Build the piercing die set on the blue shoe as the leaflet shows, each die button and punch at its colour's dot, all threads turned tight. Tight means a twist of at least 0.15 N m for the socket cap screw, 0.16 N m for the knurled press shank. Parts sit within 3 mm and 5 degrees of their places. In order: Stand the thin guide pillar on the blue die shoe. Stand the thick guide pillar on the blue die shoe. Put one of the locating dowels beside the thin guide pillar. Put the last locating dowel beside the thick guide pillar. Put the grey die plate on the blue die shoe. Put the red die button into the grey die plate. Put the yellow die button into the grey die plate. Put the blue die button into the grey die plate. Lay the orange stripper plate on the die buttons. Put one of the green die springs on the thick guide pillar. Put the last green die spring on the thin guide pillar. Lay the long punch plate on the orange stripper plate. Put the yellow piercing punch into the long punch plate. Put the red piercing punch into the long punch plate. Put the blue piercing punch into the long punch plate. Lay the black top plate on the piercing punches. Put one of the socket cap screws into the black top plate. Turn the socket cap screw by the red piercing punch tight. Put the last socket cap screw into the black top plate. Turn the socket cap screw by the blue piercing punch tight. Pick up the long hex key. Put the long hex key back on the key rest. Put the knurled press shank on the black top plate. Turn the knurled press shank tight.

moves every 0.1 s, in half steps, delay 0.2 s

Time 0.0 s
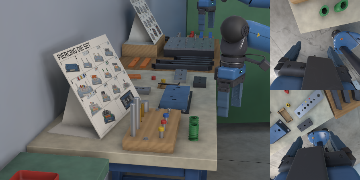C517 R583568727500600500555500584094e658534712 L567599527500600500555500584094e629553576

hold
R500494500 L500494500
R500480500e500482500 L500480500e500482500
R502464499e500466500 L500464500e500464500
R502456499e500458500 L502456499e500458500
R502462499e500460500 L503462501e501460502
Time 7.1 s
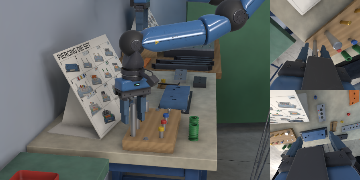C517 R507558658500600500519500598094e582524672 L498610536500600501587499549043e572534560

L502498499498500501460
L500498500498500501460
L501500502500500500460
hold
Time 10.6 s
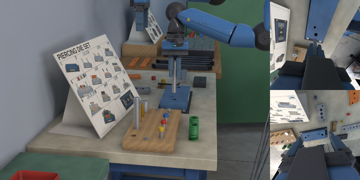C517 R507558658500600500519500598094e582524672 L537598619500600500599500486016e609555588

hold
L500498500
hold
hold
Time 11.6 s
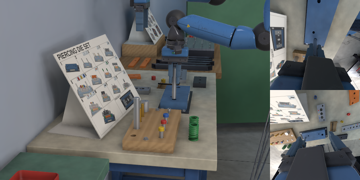C517 R507558658500600500519500598094e582524672 L537604621500600500598500481016e609555589

L500510500
hold
hold
hold
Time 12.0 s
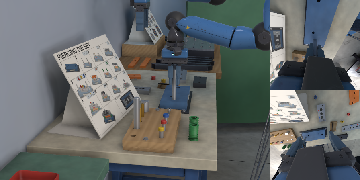C517 R508558658500600500519500598094e582524672 L537606621500600500598500481016e609555589

hold
L500510500
L500522500
L500526500
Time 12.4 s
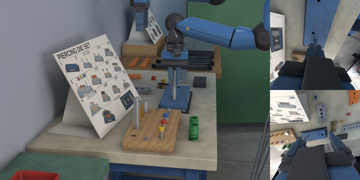C517 R507558658500600500519500598094e582524672 L537606621501600500598499481016e609555588

L500522500500500500514
L500512500
hold
hold
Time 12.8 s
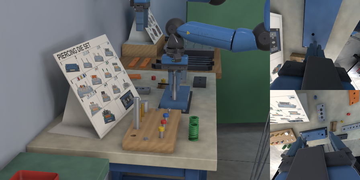C517 R507558658500600500519500598094e582524672 L537612621500600500598500481016e610555588

hold
hold
hold
R509514523500504500500 L500474500
R517530548500510500500 L500446500
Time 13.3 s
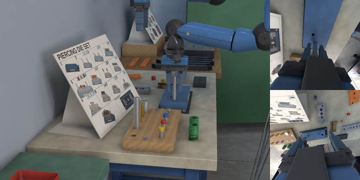C517 R507558658500600500519500598094e582524672 L537612621500600500598500481030e610555588

R525544569500514500500 L500432500
R529552580500516500500 L500432500
R530558587500518500500 L496440493500496500500
R528560586500518500500 L489450481500492500500
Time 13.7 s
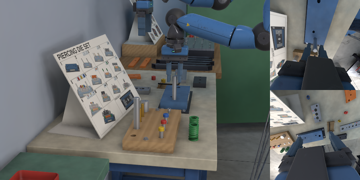C517 R511566669500600500527500596094e586530676 L537600621500600500598500481030e609555589

R527560581500518500500 L479464461500486500500
R527562581500518500500 L471474443500480500514
R527564581502516499500 L461482423499474498500
R527562577502516499500 L453488409499468498500
